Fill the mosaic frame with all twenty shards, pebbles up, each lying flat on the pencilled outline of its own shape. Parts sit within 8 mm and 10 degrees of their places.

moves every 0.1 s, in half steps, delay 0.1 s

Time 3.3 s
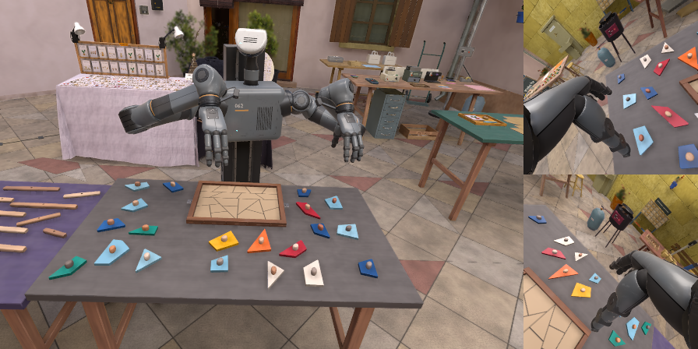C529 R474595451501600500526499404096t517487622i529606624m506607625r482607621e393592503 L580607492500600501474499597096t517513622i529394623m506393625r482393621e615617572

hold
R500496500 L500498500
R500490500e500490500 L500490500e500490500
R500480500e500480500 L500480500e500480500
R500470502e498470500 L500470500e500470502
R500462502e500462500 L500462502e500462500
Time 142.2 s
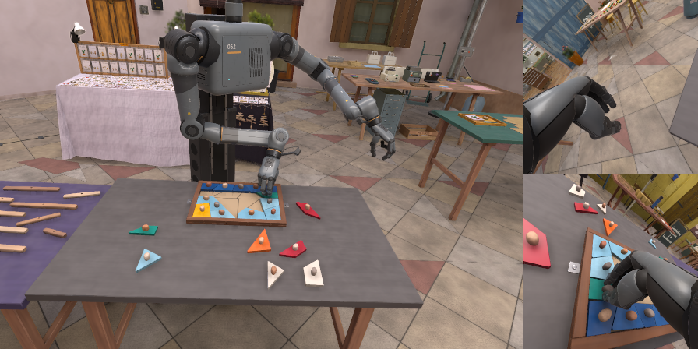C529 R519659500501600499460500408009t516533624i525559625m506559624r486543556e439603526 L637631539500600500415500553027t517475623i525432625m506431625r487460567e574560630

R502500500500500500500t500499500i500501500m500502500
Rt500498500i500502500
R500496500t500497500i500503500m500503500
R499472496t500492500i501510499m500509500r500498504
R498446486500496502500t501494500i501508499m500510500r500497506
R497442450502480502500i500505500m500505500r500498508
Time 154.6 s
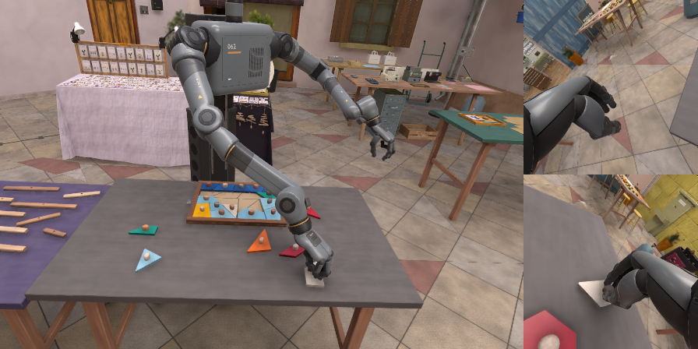C529 R550656401500600500576500435008t516535624i525559625m506559624r487541558e461579466 L637631539500600500415500553027t517475623i525432625m506431625r487460567e574560630

R456430550500474500500r500501499e387518483
R433452574500462500500
R425480589500452500500
R421498598502448500500
R421500600502448502500
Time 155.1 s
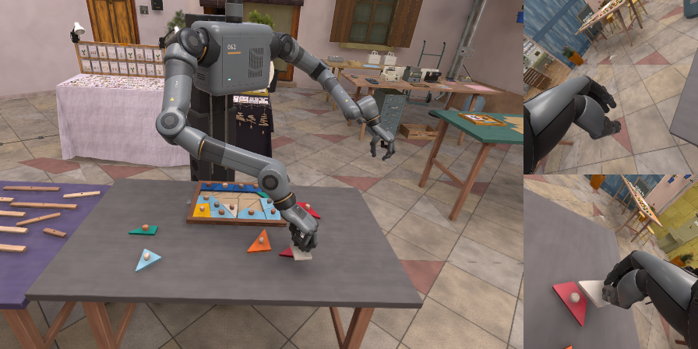C529 R534646420501600499594499465008t516535624i525559625m506559624r487542557e429581464 L637630539500600500415500553027t517475623i525432625m506431625r487460567e574560630

R419500600502446502500
R421498598502446500500
R421498598502446500500
R419500600502446500500
R421500598504448501500
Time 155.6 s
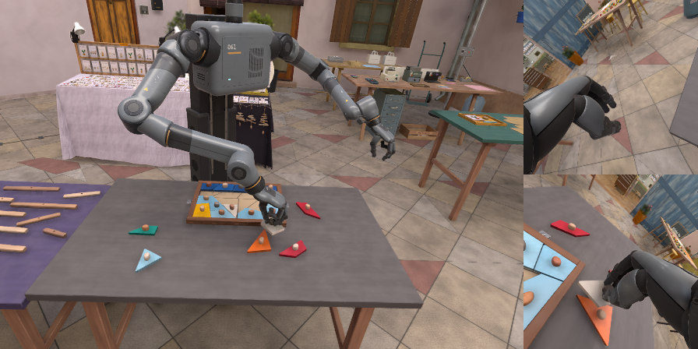C529 R514646444501600499600500508008t516535624i525559625m506559624r487542557e406570463 L637631539500600500415500553027t517475623i525432625m506431625r487460567e574560630

R421500600504448501500
R419498598502446500500
R419500598502446500500
R421500598502448502500
R422500595502450502500
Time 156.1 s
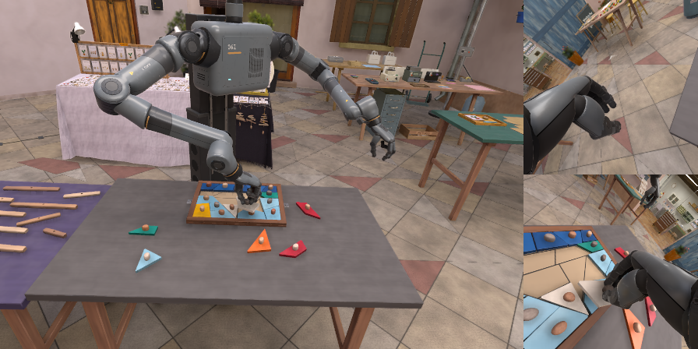C529 R493646469501600499584500554008t516535624i525559625m506559624r487542557e394557464 L637631539500600500415500553027t517475623i525432625m506431625r487460567e574560630

R433508582502456500500t501516495r500501499
R444518566502464502500
R467526539502478502500
R486528516500490500500
R497520505
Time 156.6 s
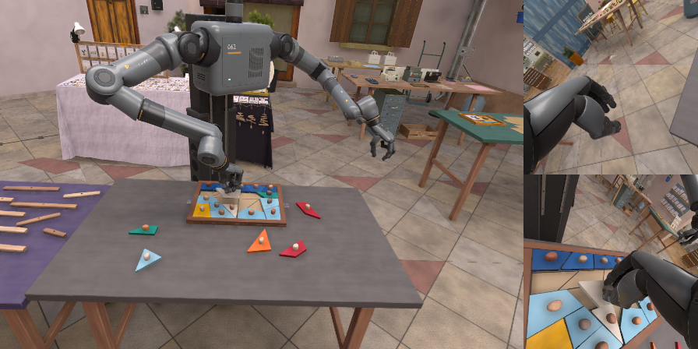C529 R479651486500600500564500577008t516535624i525559625m506559624r486543556e391555465 L637631539500600500415500553027t517475623i525432625m506431625r487460567e574560630

hold
hold
hold
R498506500502496500500
R496512503502492500500
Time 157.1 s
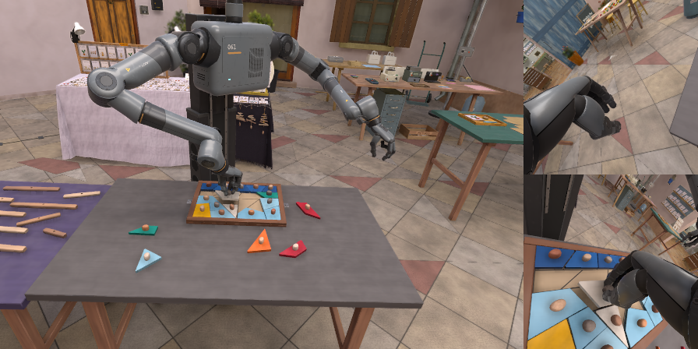C529 R478653487500600500562500578008t516535624i525559625m506559624r486543556e392556465 L637631539500600500415500553027t517475623i525432625m506431625r487460567e574560630

R496518503
R498522500500496500500
R500520498
R499514494500500500500
R499508494
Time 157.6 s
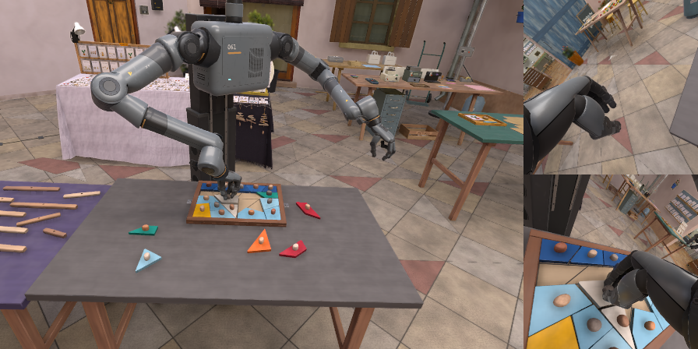C529 R478658486500600501560499580008t516535624i525559625m506559624r486543556e393559466 L637631539500600500415500553027t517475623i525432625m506431625r487460567e574560630

R499506494
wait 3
R498502500t501508498i500495499m500497499
Rt500499500i500499500m500499500
R500504500i500501500m500501500
R500504500t500499500i500502500m500502500
Rt500498500i500503500m500503500
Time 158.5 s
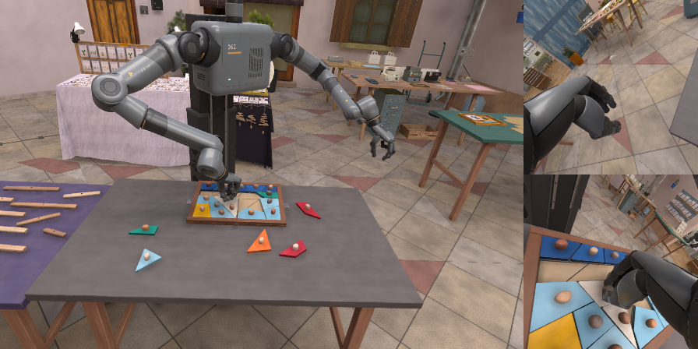C529 R478659486500600500560500580011t516533624i525561625m506561625r486543556e393560466 L637631539500600500415500553027t517475623i525432625m506431625r487460567e574560630

R500498500t500497500i500503500m500503500
R502472500500502500500t500490500i501509500m500508500r500499504
R512444498500504500500i501507500m500506500r500497506
R550440497498508500500t501495500i500504500r500498507
R590456496500512500500r500499506e538528483
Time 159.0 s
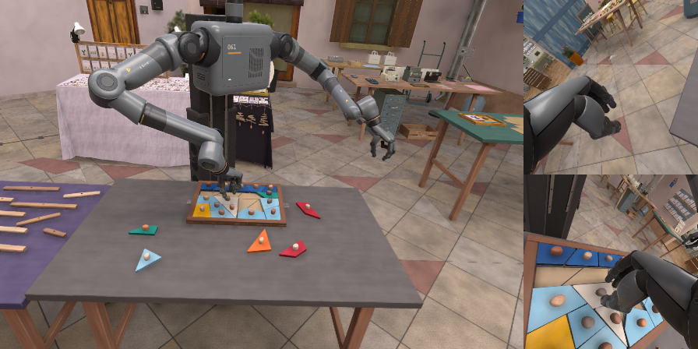C529 R482650485500600500563500578028t516524624i526569625m506568625r487540562e393556464 L637630539500600500415500553027t517475623i525432625m506431625r487460567e574560630

R614478492500516500500t500501500r500500504e562556483
R622494491500516500500t500501500r500500503
R624502493500516500500
R622502493500516500500
R624502493498516500500
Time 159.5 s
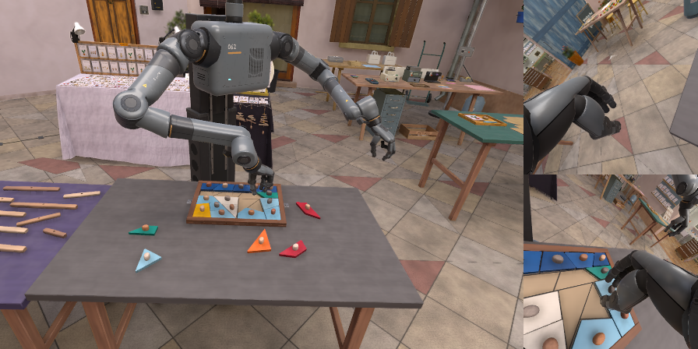C529 R514647484499600501573500568027t517525624i526569625m506569625r487540567e414573461 L637631539500600500415500553027t517475623i525432625m506431625r487460567e574560630

R626502493498516498500
R624504493500516498500
R620504492500516498500
R610508493500514498500
R594514495498512498500
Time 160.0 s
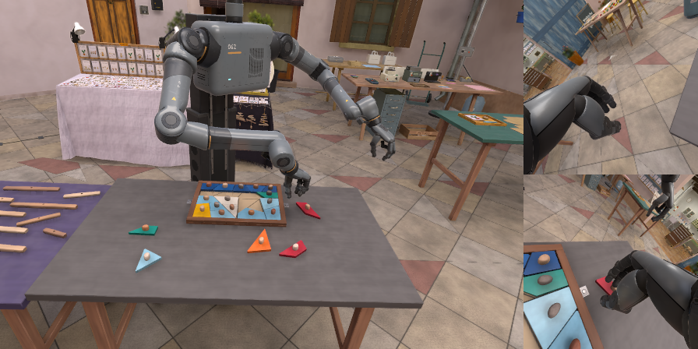C529 R549649482499600501583500556027t517525624i526569625m506569625r487540567e442582464 L637631539500600500415500553027t517475623i525432625m506431625r487460567e574560630

R560524496498508498500
R530532498500504498500
R508524497
hold
hold
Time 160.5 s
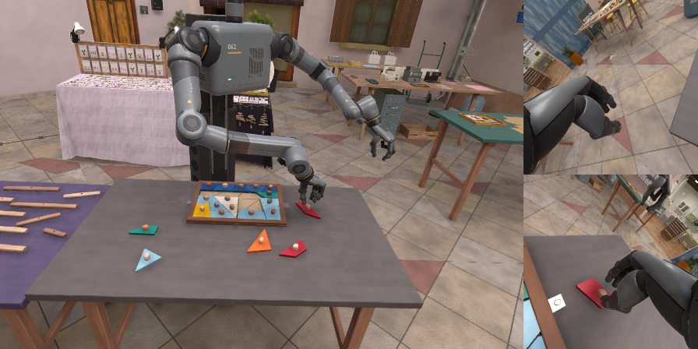C529 R556653481500600500584500554027t517525624i526569625m506569625r487540567e450584467 L637631539500600500415500553027t517475623i525432625m506431625r487460567e574560630

hold
R500520502t500503500i500495500m500497500
R503538504t500506500i499493500m500495500
R503538504i499493499m500495500
R502526500t500505500i499492499m500495500
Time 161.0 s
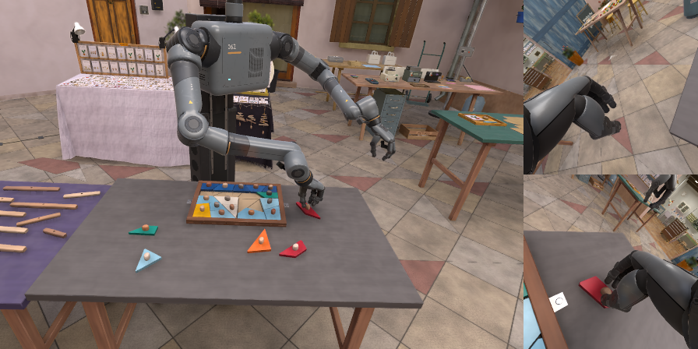C529 R556659482500600500584500554017t517530624i525563625m506564625r487540567e452585469 L637631539500600500415500553027t517475623i525432625m506431625r487460567e574560630

R500514500t500505500i499493500m500495500
R498506500t500505500m500495500
Rt500506500i500501500m500495500
R498508498t500501499i500501499m500495500
Rt501506498i499494498m500498499
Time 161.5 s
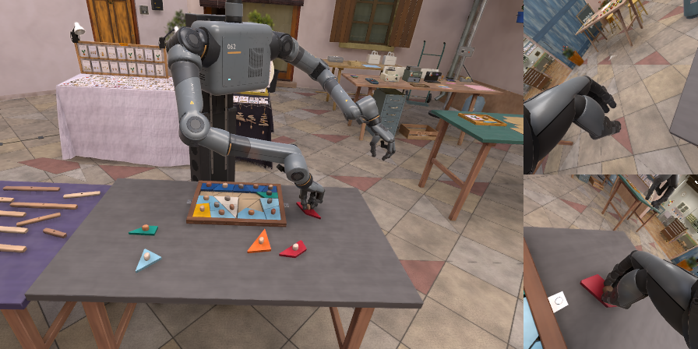C529 R556660482500600500584500554011t517532625i525560625m506558625r487540567e453585469 L637630539500600500415500553027t517475623i525432625m506431625r487460567e574560630

Rt501512496i499490497m500496497r500500498
Rt502518495i499488497m500494497r500500497
Rt502519494m500493497r500500497
Rr500500497
Rr500500497
R498504498r500500497
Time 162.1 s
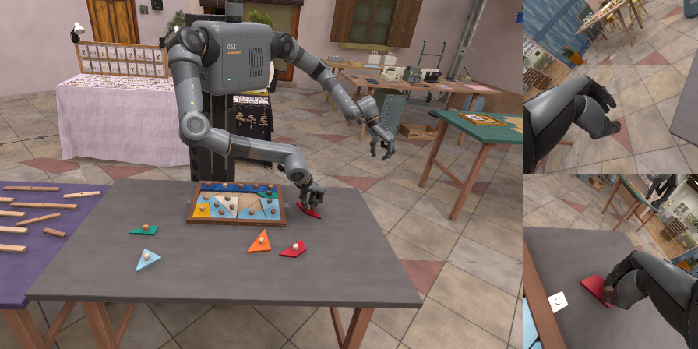C529 R556660482501600500584499554008t517533624i524557625m506557624r487540562e453585469 L637630539500600500415500553027t517475623i525432625m506431625r487460567e574560630

R498482498
R494456499498506502500i499489496r500500497
R473434506498522500500
R443430512500542500500
R418454517500558500500r500501498
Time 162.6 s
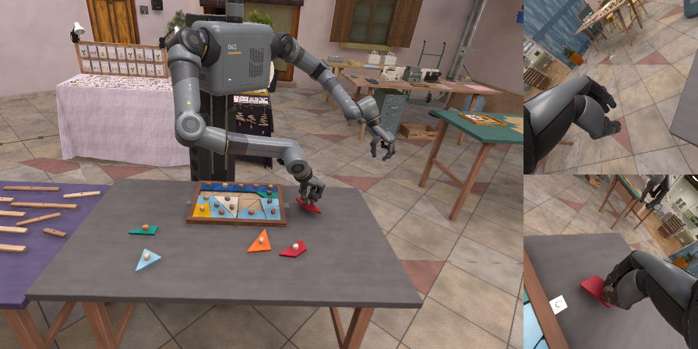C529 R552651483500600500590500544008t516533624i524557625m506558625r487540558e441586468 L638631539500600500415500553027t517475623i525432625m506431625r487460567e574560630

R404482519500568500500
R396496520500572500500
R398498520498574500500r500502499
R398500520498574500500e401524635
R396500520498574502500e411510645
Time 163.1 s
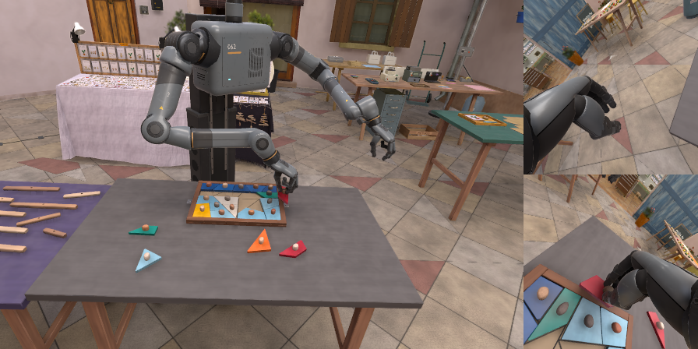C529 R524646488500600500597500477008t516533624i524557625m506558625r486543556e410595494 L637631539500600500415500553027t517475623i525432625m506431625r487460567e574560630

R394500521498574502500e423494644
R396500520498572502500
R396500520498572500500
R396500520498574500500
R398500520498572502500
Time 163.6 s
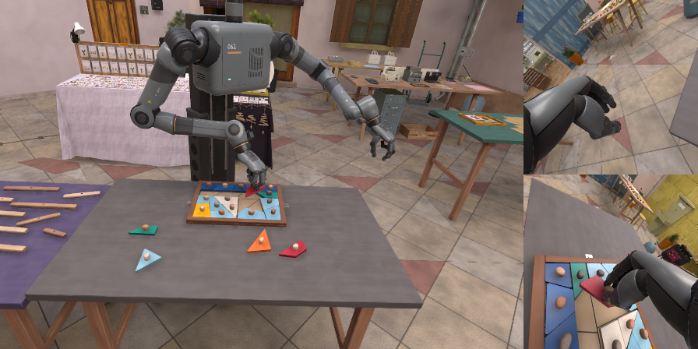C529 R497646493501600500562500422008t516533624i524557625m506558625r486543556e393589530 L637631539500600500415500553027t517475623i525432625m506431625r487460567e574560630

R402504522498568502500
R414512518498560502500e485454579
R431520515500548502500
R459528510500528502500
R482530504500512502500
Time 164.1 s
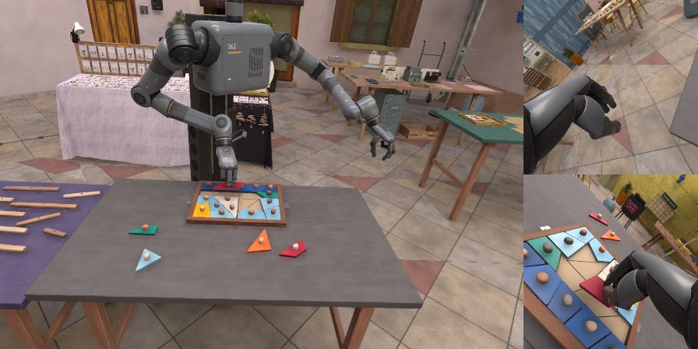C529 R478649497500600500521500402008t516533624i524557625m506558625r486543556e389578549 L637631539500600500415500553027t517475623i525432625m506431625r487460567e574560630

R496518501t504518494m500493496
hold
R500500500500500500500
hold
R500502500
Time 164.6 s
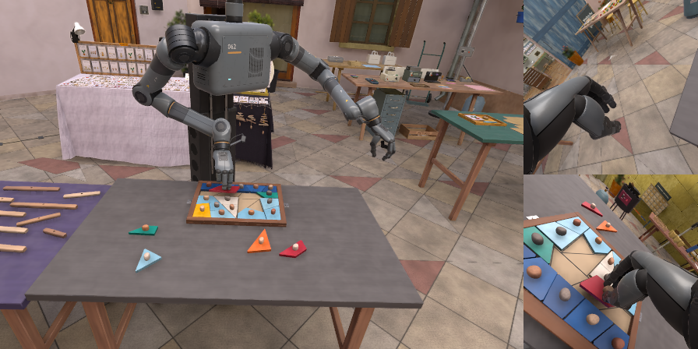C529 R477652498500600500518500402008t516533624i524557625m506557624r486543556e390579549 L637631539500600500415500553027t517475623i525432625m506431625r487460567e574560630

R505508503500506498500
R509514505498512498500
R509514505498510498500
R504512501
R500512500
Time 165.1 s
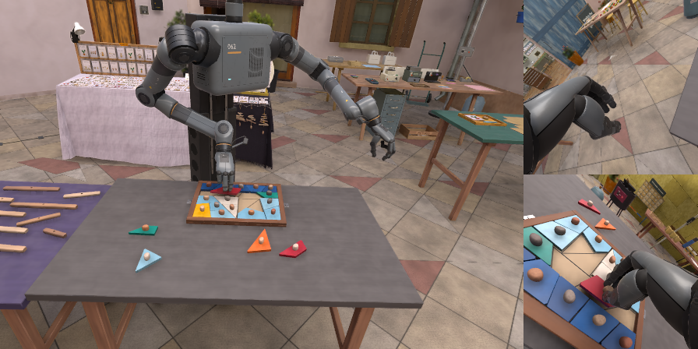C529 R478655498501600499512499401008t516533624i524557625m506558624r486543556e393581551 L637631539500600500415500553027t517475623i525432625m506431625r487460567e574560630

R498512500
R500512500
R500512498
R499510496
R501506496
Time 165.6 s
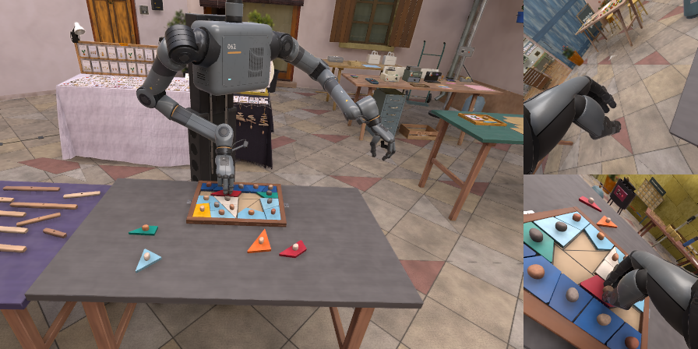C529 R478659498501600499512499401008t516533624i524557625m506558624r486543556e393581550 L637631539500600500415500553027t517475623i525432625m506431625r487460567e574560630

hold
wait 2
Rt502509498i500495499m500497499
R498500500t501500500i500499500m500499500
Rt500499500i500501500m500501500
R500500500t500499500i500502500m500502500
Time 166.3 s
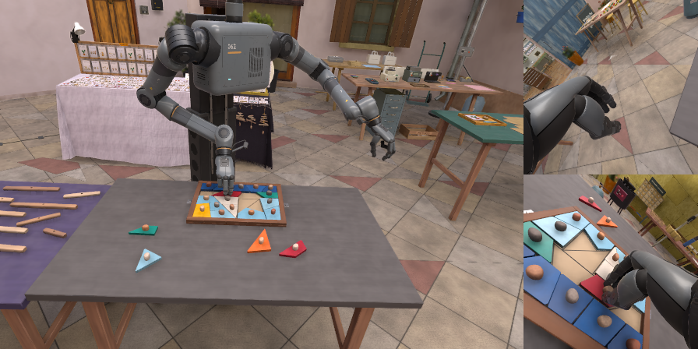C529 R478659498501600499512499401011t516531624i524558626m506558625r486543556e393582550 L637631539500600500415500553027t517475623i525432625m506431625r487460567e574560630

Rt500499500i500502500m500503500
R500494500t500498500i500503500m500503500
R498468498500498502500t500492499i501511499m500508500r500498504
R493442493502492502500t500494499i501510499r500497506
R475444477502470502500t501497499i501506499r500498507e443468465
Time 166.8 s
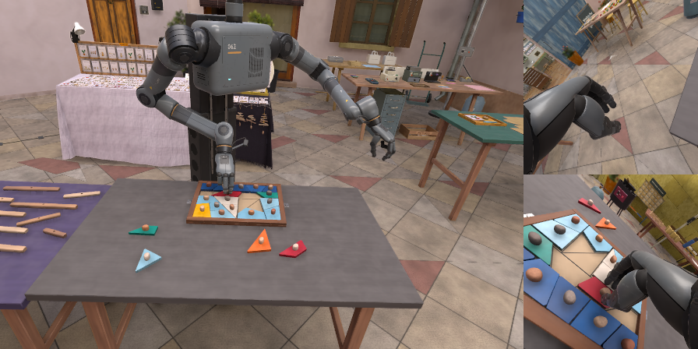C529 R478652497501600500514500401025t516525624i525568625m506566625r487541560e392580551 L637631539500600500415500553027t517475623i525432625m506431625r487460567e574560630

R458460461500444500500m500502500r500499506e408448420
R449480452500430500500r500500504e398430389
R449494451502426500500r500500503
R449500451502426500500
R451500452500426498500t500500501
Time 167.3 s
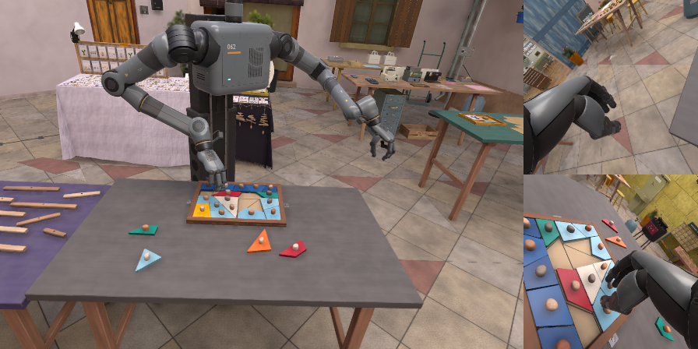C529 R465647485500600501569500427027t517525623i526569624m506568625r487540566e369560521 L637630539500600500415500553027t517475623i525432625m506431625r487460567e574560630

R449502452500428498500
R449502452500426500500
R449502452502426500500
R449502451502426500500
R449502452502428500500
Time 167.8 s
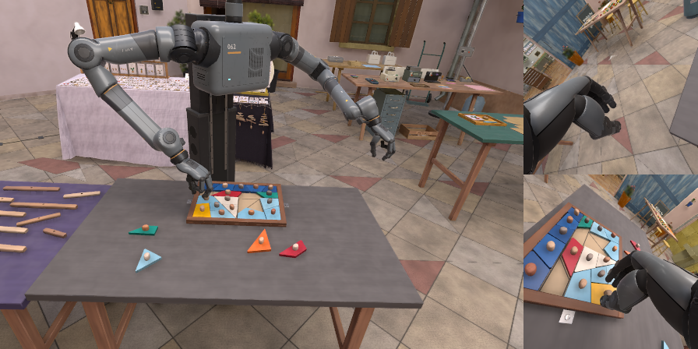C529 R451647472500600501599500487027t517525624i526569624m506568625r487540567e369535490 L637631539500600500415500553027t517475623i525432625m506431625r487460567e574560630

R449500452500426500500e535460429
R447502453500426500500
R445502453502426500500
R445502453502426500500
R445502453500426502500
